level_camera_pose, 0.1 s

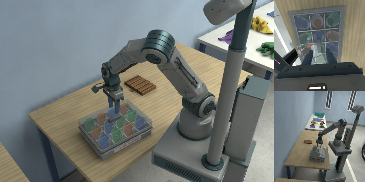R -118 899 1088, 0 100 0, -59 0 81, 45. Base. Camera 1076, -1 59 81, 100 1 0
R470725522500600500441500581045 B500500500

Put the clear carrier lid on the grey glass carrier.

R470715522500600500441500581080
